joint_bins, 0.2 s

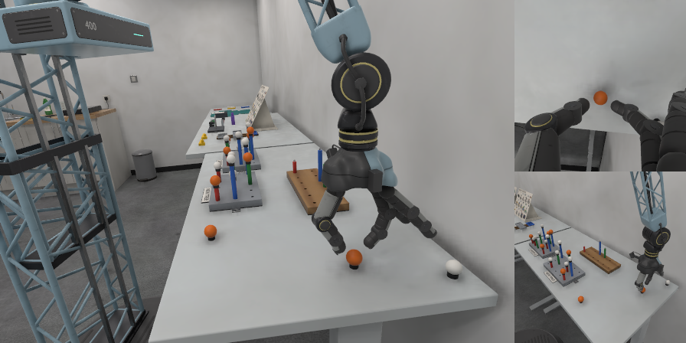R joints 24 72 6 86 -15 23 -26, 721 -234 60, 0 1 -100, 95 30 0, 36, tips 0 -31 175, 30 121 160, 0 29 178, -30 125 157. Torso joints 843. Camera 635 -721 364, -16 93 -32, 99 14 -8

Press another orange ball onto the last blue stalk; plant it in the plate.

128 132 128 125 128 127 128 50 128 128 128 128 129 128 128 129 128 128 129 128 128
